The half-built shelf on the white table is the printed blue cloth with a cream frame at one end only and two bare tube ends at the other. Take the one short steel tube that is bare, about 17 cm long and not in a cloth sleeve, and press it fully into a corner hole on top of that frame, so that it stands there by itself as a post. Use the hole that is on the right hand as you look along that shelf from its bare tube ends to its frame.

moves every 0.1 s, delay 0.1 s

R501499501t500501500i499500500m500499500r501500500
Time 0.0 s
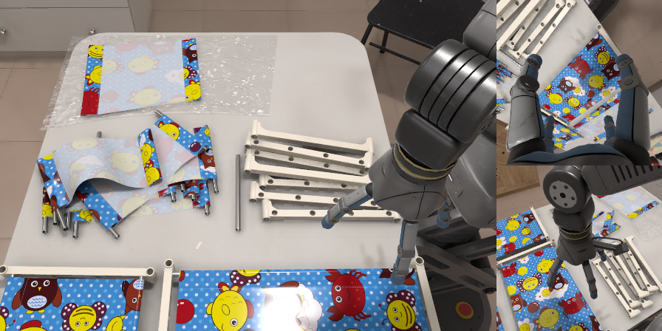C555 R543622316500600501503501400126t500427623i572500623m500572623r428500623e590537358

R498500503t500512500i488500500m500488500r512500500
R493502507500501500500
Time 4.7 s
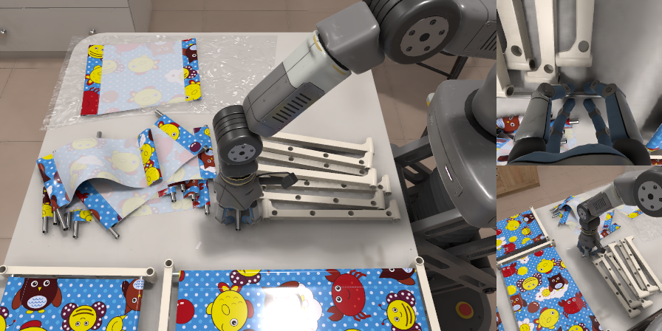C555 R495680351500600500432500427022t500482623i518500623m500518623r482500623e546578362

Rt500505500i495500500m500495500r505500500
Rt500505500i495500500m500495500r505500500
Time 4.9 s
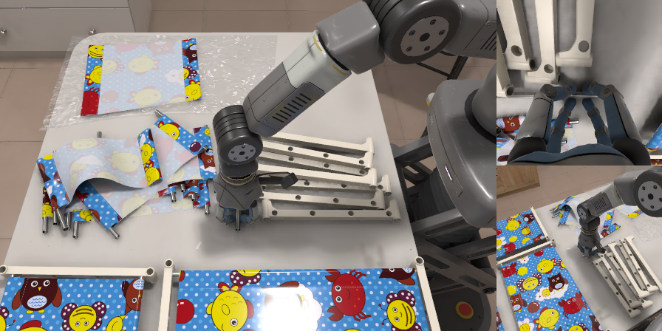C555 R495680351500600500432500427017t500485623i515500623m500515623r485500623e546578362

Rt500506497i491500496m500491496r509500496
Rt500518488i474500482m500474482r526500482
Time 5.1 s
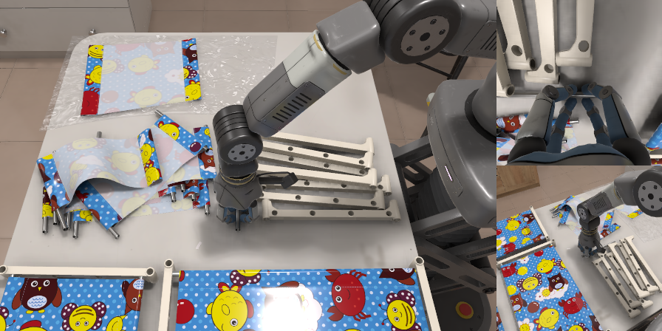C555 R495680351500600500432500427015t500486624i514500624m500514624r486500624e546578362

Rt500528477i463500465m500462464r538500464
Rt500529475i462500461m500461460r539500460
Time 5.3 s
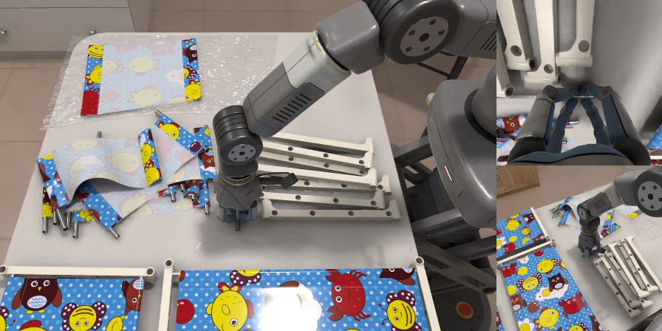C555 R495680351500600500432500427010t500489622i511500622m500512622r488500622e546578362

Rt500527478i463500463m500463463r537500463
Rt500525480
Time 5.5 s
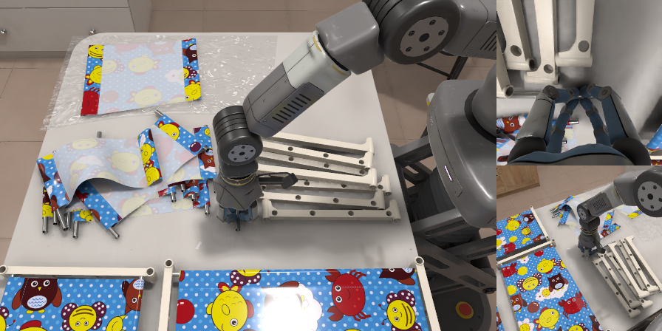C555 R495680351500600500432500427007t500491620i510500621m500511621r489500621e546579362

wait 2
R501494501
R501486500499500500500
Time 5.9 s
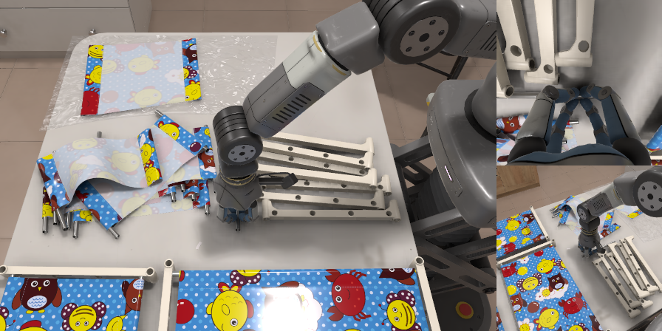C555 R495680351500600500432500427007t500491620i510500621m500511621r489500621e546578362

R499472498499502503500
R497461496499505507500
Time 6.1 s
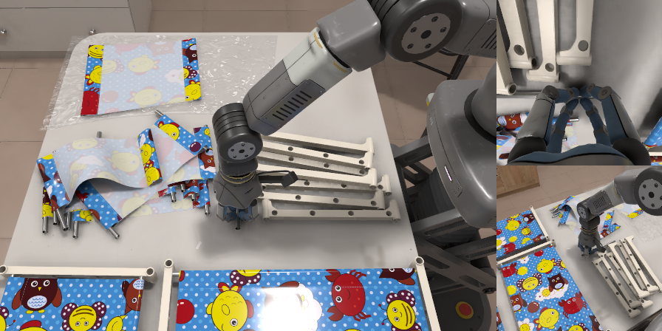C555 R495678351500600500432500427007t500491620i510500621m500511621r489500621e547577362

R494454493497509514500
R491452489494513520500
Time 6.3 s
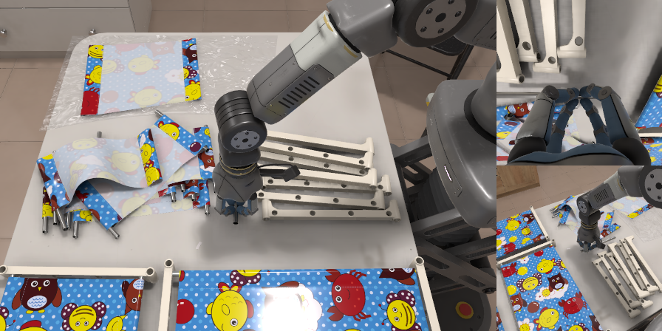C555 R494670350495600499429496429007t500491620i510500621m500511621r489500621e550570362

R489457487491514521500
R488464486489514521500
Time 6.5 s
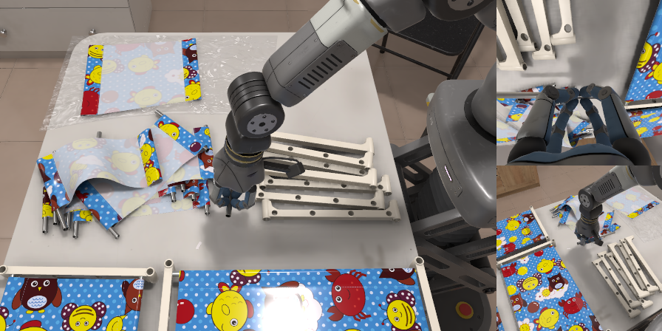C555 R492660347480598497424482437007t500491620i510500621m500511621r489500621e555561363

R487469487487514521500
R488474487486512519500
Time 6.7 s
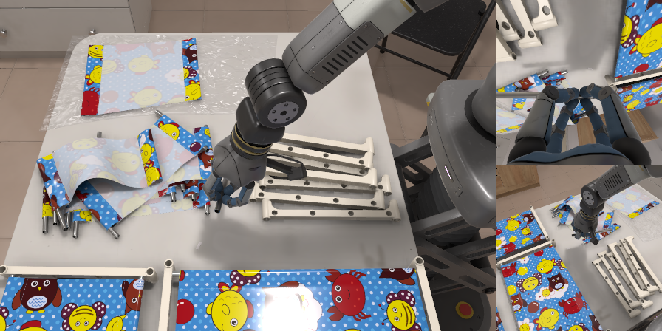C555 R488652344464593492422466447007t500491620i510500621m500511621r489500621e560555363

R491482490489508513500
R495490495493504508500
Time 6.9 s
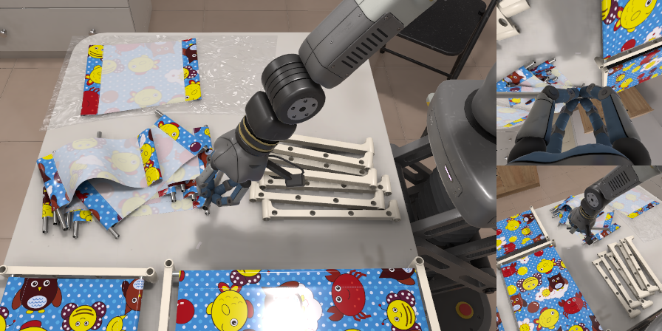C555 R485646341450586487424450459007t500491620i510500621m500511621r489500621e563551363

R497494497495503505500
R497494498495503504500
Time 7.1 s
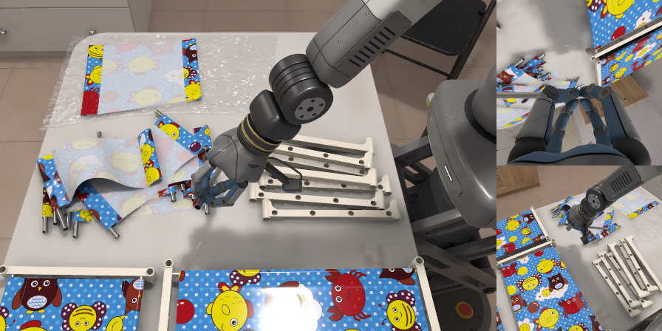C555 R484644339444582484426443464007t500491620i510500621m500511621r489500621e564551363

R497494499496503505500
R498494498495502505500t500524481i463501462m500462462r538501462
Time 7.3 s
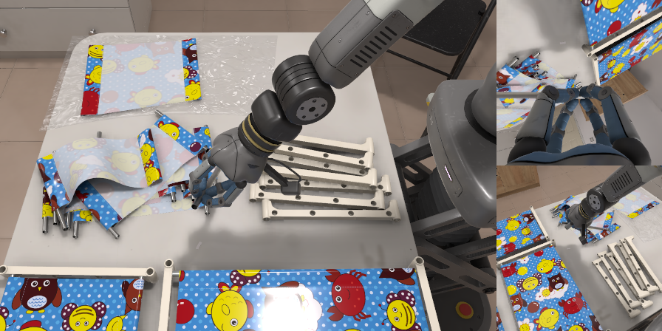C555 R483643339442579483427439468007t500491620i510500621m500511621r489500621e564550363

R498494496494502504500
R497494495494502504500
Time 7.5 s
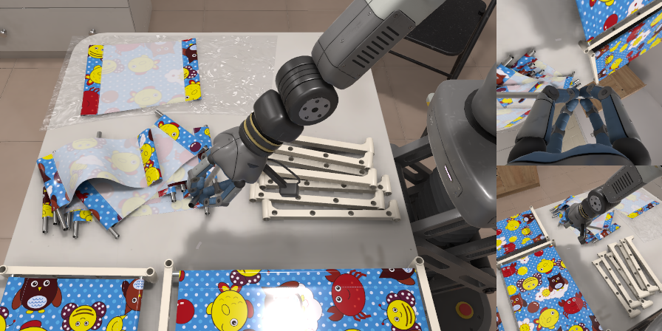C555 R482642338438576482429436472007t500491620i510500621m500511621r489500621e565550363

R494491493489504508500
R489487489482506512500
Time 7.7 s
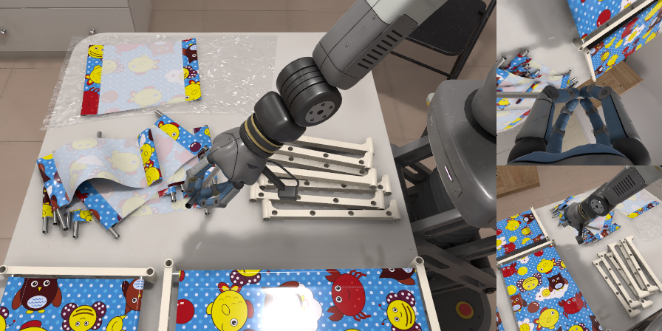C555 R481641337435574479430432476007t500491620i510500621m500511621r489500621e565550363

R486486487478506514500
R486487487476506514500
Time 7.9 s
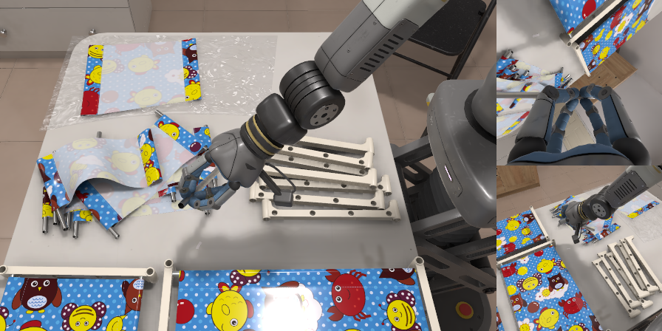C555 R478638334428565474436424488007t500491620i510500621m500511621r489500621e564550363

R486489486475505513500
R485490485474503512500
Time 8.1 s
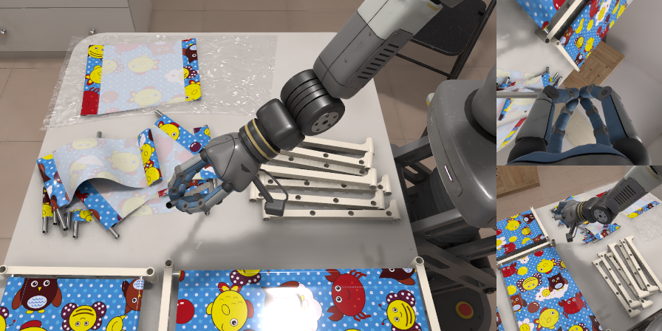C555 R475635331421552467444417505007t500491620i510500621m500511621r489500621e562553362

R485492485474501512500
R484495485474499511500
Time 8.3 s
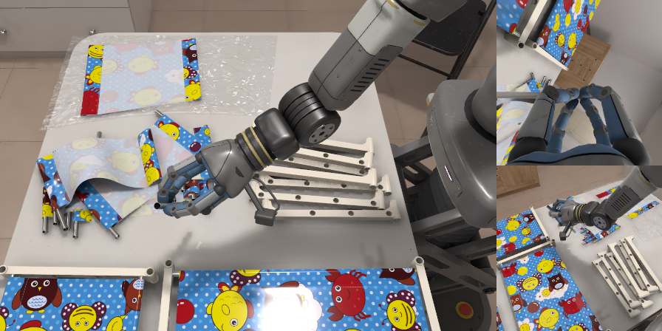C555 R471633327416537460452415523007t500491620i510500621m500511621r489500621e559557361

R485499486476498509500
R486502487479498508500t500524482i463501462r538501462
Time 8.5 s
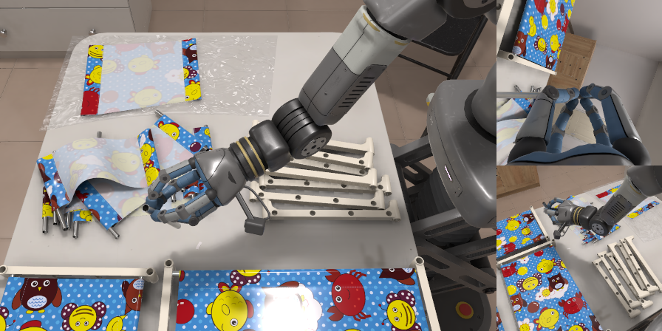C555 R467632323414522455458418539007t500491620i510500621m500511621r489500621e555563360

R489504489485498506500i463501462r538501462
R493505492492498503500i463501462r538501462
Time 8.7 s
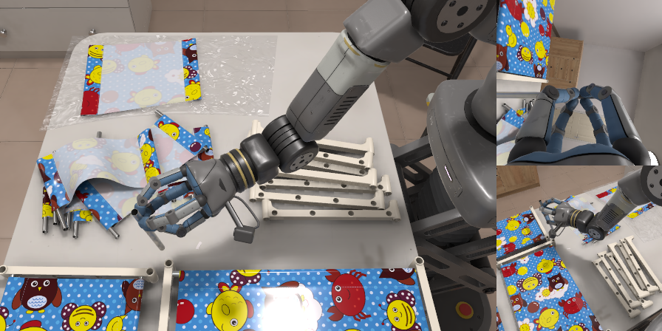C555 R464632320414510451462423551007t500491620i510500621m500511621r489500621e551570359

R496503495496499502500i463501462r538501462
R498501498i463501462r538501461
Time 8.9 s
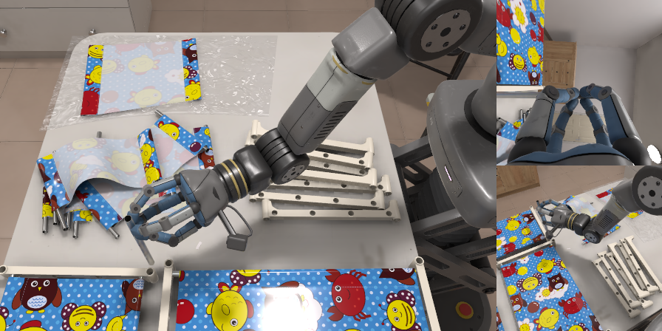C555 R462634318414504449463426556007t500491620i510500621m500511621r489500622e549574358

R500500500500500500500i463501462r538501461
R500499501i463501462r538501461
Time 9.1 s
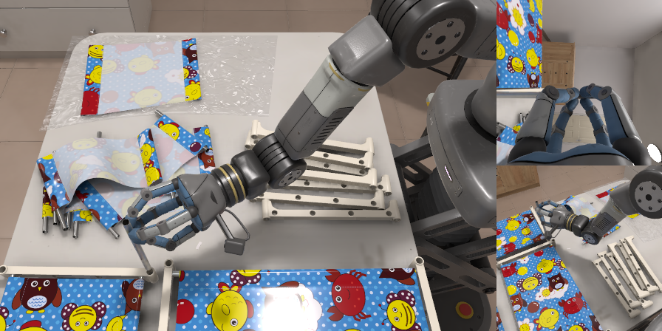C555 R461634317414503449464426557007t500491620i510500621m500511621r489500621e548576358

Ri463502462r538502462
Ri463502462r538502462
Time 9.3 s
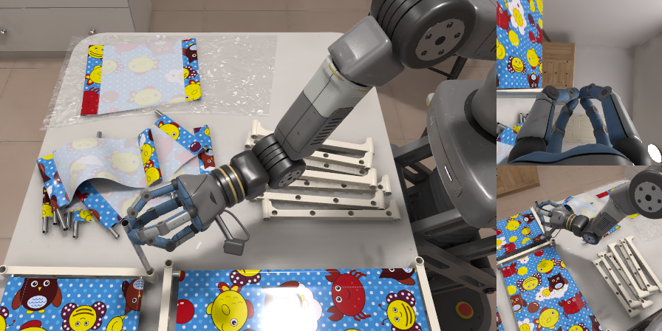C555 R461634317414503449464426557007t500491620i510500621m500511621r489500621e548576358

Rt500523483i463502462r538502462
Ri463502462r538502461
Ri463502462r538502461
Ri463502462r538502461
R501499501i463502462r538502461
R501502502i463502462r538502461
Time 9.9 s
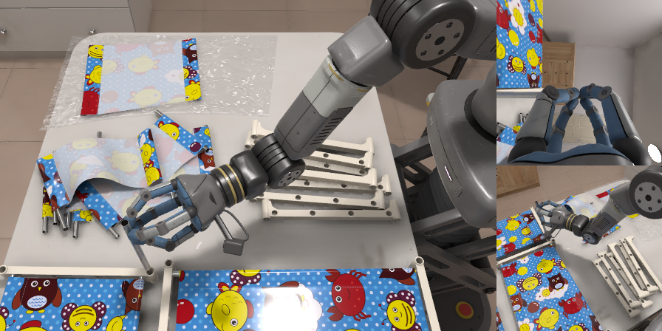C555 R461634317414503449464426556007t500491620i510500621m500511621r489500621e548576358

R501505502i463502462r538502461
R501507502i463502461r538502461
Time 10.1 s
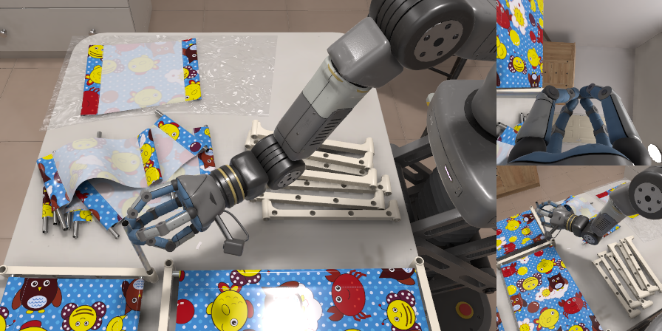C555 R461635318414503449464426556007t500491620i510500621m500511621r489500621e548577358

R501508502i463502461r538502461
R501506501i463502461r538502460
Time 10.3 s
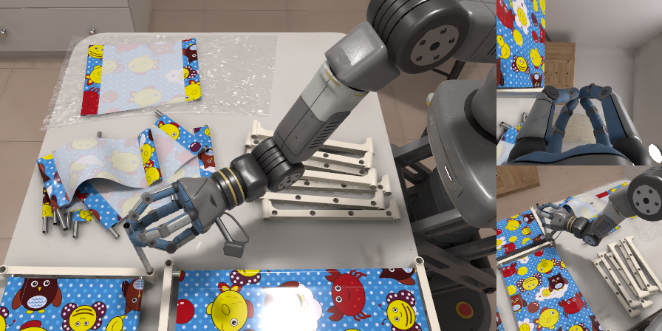C555 R461637318414503449464426556007t500491620i510500621m500511621r489500621e548578358

R501503501i463502462r538502461
R501502501i463502462r538502461
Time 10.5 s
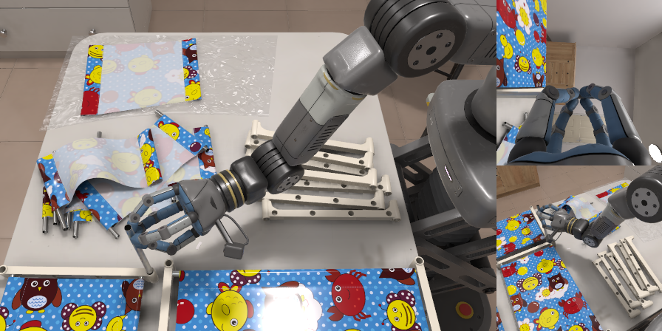C555 R461639318414503449464426556007t500491620i510500621m500511621r489500621e547580358

R501502501i463502461r538502460
R501503501i463502461r538502460
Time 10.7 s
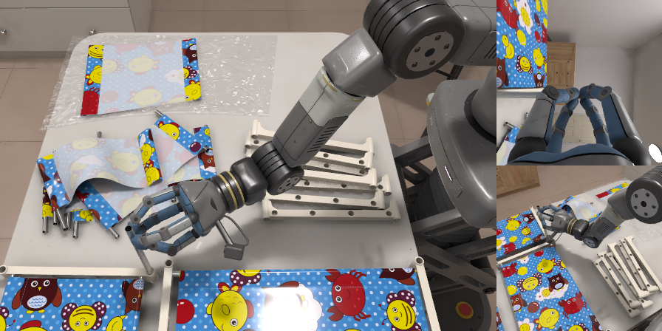C555 R461640318414503449464426556007t500491620i510500621m500511621r489500621e547580358

R501502501i463502461r538502460
R501502502t500522484i463502461m499462461r538502461
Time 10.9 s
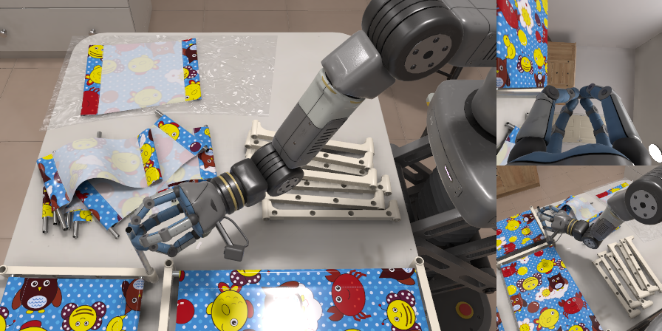C555 R461640318414503449464426557007t500491620i510500621m500511621r489500621e547581358

Ri463502461r538502461
Ri463502461r538502460
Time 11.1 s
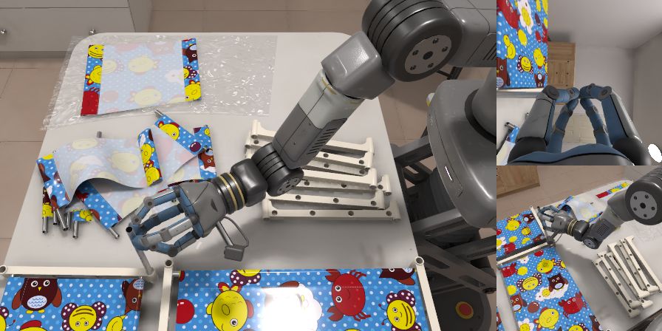C555 R461640318414502449464426557007t500491620i510500621m500511621r489500621e547581358

Ri463502461r538502460
R501501501i463502461r538502460
R501502501501500499500i463502461r538502460
R501504501501500498500i463502461r538502460
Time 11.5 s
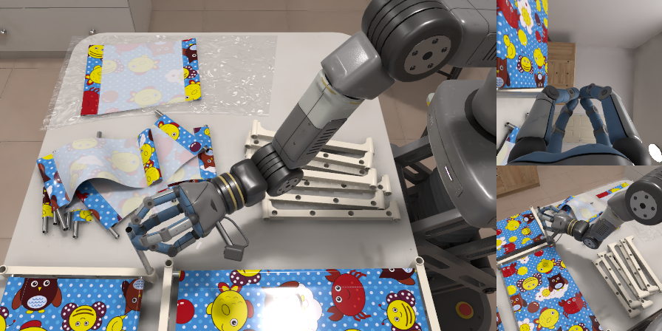C555 R461640318414503449464426557007t500491620i510500621m500511621r489500621e547581358

R501507501i463502461r538502460
R501509502i463502461r538502460
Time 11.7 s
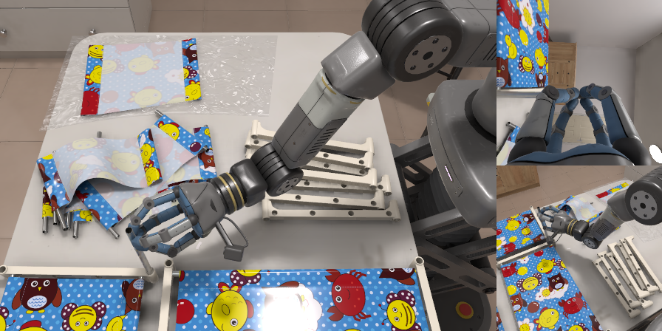C555 R461641318414504449463426556007t500491620i510500621m500511621r489500621e547581358

R501510502501500499500i463502461r538502460
R501511502t500522485i463502461r538502460
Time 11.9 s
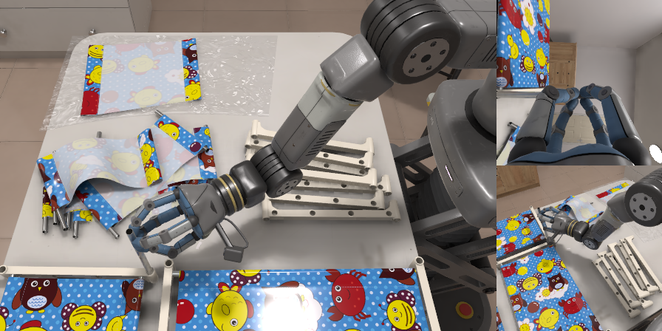C555 R461642318414503449463426556007t500491620i510500621m500511621r489500621e546582358

R502511502501500498500i463502461r538502460
R502511502501500497500i463502461r538502460
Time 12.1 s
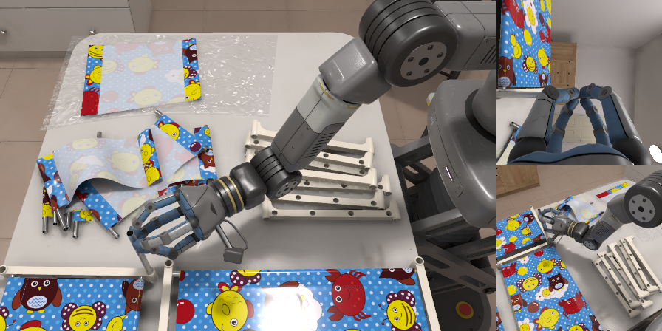C555 R461643318414503449463426556007t500491620i510500621m500511621r489500621e546584358

R502512502502500497500i463502461r538502460
R501514501502500496500t500526478i463500463m500463463r537500462
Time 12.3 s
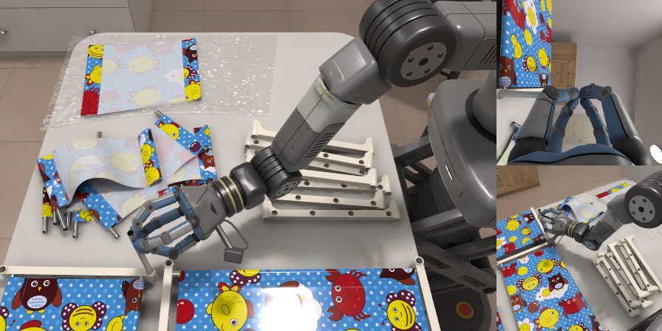C555 R461644318414504449463426556007t500491621i511500621m500511621r489500621e546584358

R501514501
hold
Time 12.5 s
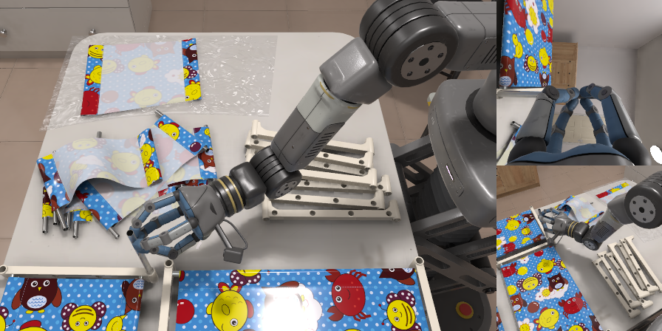C555 R461644318414504449463426556007t500491620i510500621m500511621r489500621e546584358

hold
R502510501501500498500
R502506501501500499500
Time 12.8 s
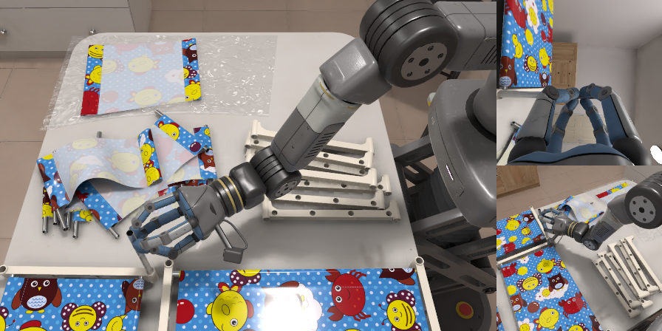C555 R461644318414504449463426556007t500491620i510500621m500511621r489500621e546584358

R502502501500500500500
R502499501
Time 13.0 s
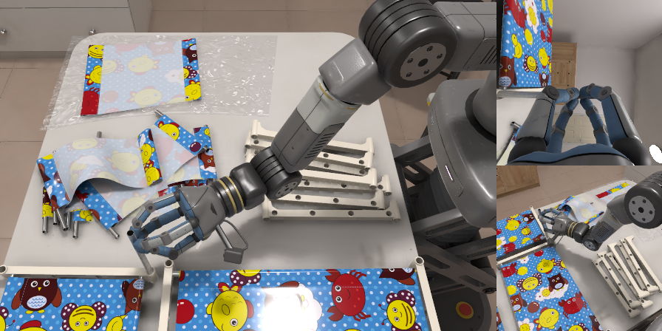C555 R461644318414503449464426556007t500491620i510500621m500511621r489500621e546584358

R501497500500500500500
R501496500
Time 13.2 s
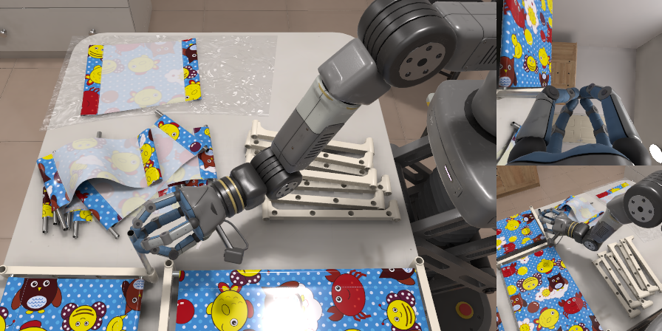C555 R461644318414503449463426556007t500491620i510500621m500511621r489500621e546584358

hold
hold
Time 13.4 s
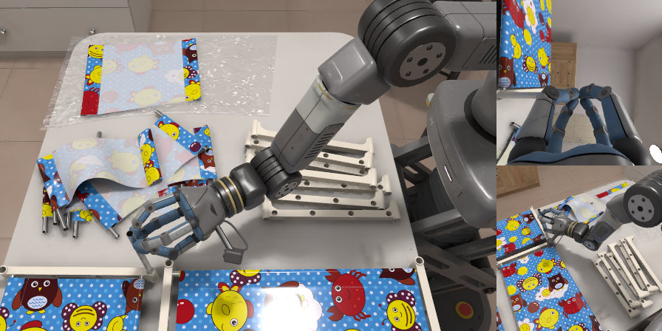C555 R461643318414503449463426556007t500491620i510500621m500511621r489500621e546583358

hold
hold
R501499501t500514490i478500484m500477484r523500484
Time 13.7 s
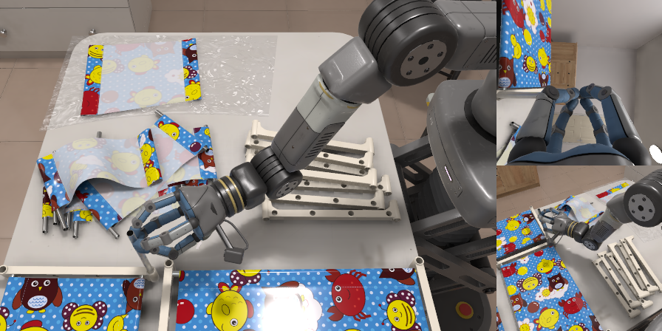C555 R461643318414504449463426556007t500491620i510500621m500511621r489500621e546583358

R501501502t500501500i499500500m500499500r501500500
Rt500498500i502500500m500502500r498500500
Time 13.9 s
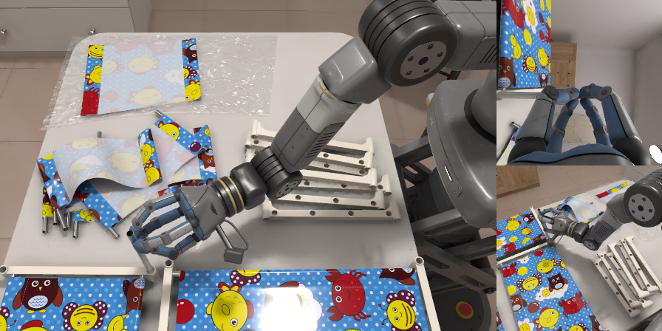C555 R461643318414504449463426556007t500490620i511500622m500511622r489500622e546583358

R502500502t500496500i504500500m500504500r496500500
R505499503t500488501i511500500m500511500r489500500
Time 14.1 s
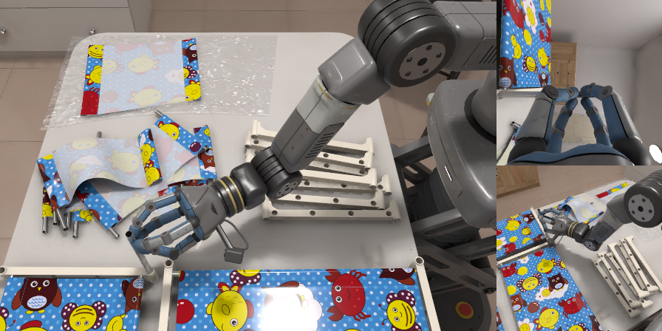C555 R461643318414503449464426556010t500489621i512500622m500513622r487500622e546584358

R508498505t500474502i525500501m500524501r475500501
R514497508t500473502i528500501m500527501r473500501
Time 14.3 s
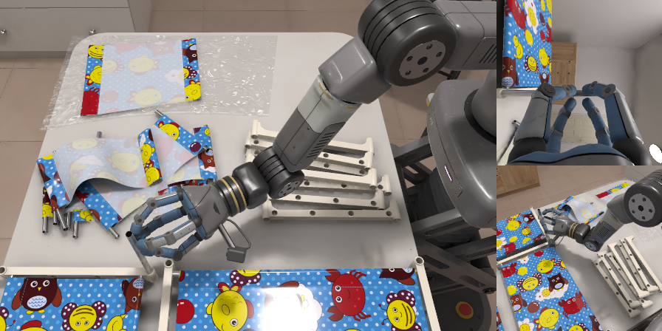C555 R462644319414503449464426556023t500482621i518500622m500518622r482500622e546583358

R520496512t500481501
R525492515t500491500i511500500
